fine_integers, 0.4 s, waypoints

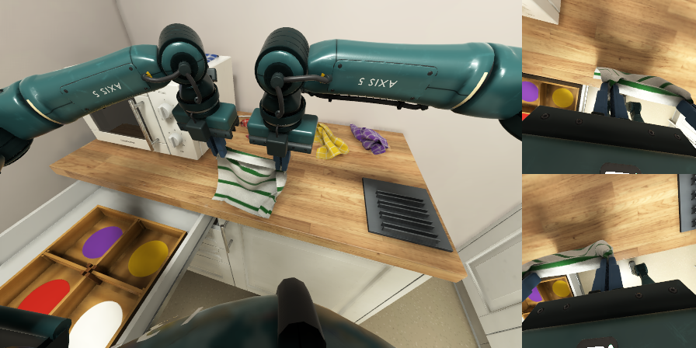R 438 13 325, 24 -5 -97, -17 -99 1, 3. L 464 159 326, 25 -3 -97, -16 -99 -1, 7. Base. Head 8 42. Camera 112 12 587, 73 10 -67, 14 -99 0
43791,1280,32482,30775,-2566,3872,254,46415,15931,32589,30922,-2543,4022,683,0,0,0,1414,7346

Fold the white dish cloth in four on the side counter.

42175,1214,37309,30312,-2568,5787,0,44936,16145,37615,30511,-2490,6046,582,-16,-4,-1,1435,7332
